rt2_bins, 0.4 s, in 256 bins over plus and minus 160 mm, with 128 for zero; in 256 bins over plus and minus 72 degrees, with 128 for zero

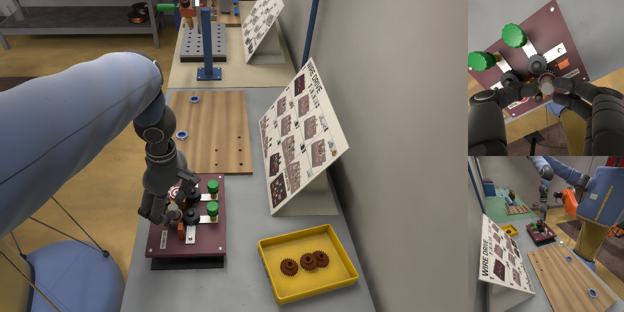R 582 -257 104, 0 0 -100, -75 -66 0, 23, tips 0 -24 158, 15 22 160, -15 22 160. Base. Camera 590 -725 730, 21 67 -71, 96 -29 1

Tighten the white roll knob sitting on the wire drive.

0 127 129 129 128 128 200 216 128 128 128 128 128 128 128 128 128 128 128 128
